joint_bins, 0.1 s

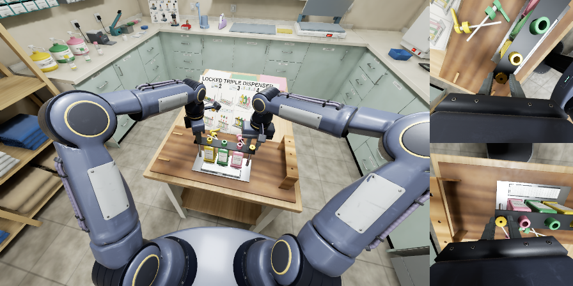R joints 19 31 47 96 -41 76 -136, 453 -150 171, -1 1 -100, 6 100 1, 26. L joints -15 37 10 81 -26 73 139, 504 79 171, 0 0 -100, -96 -27 0, 35. Torso joints 523. Base. Camera 50 0 672, 64 1 -77, 1 -100 0

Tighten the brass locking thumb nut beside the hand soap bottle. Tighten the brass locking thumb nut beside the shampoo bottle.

128 128 128 128 128 128 128 0 128 128 128 128 128 128 128 0 128 128 128 128
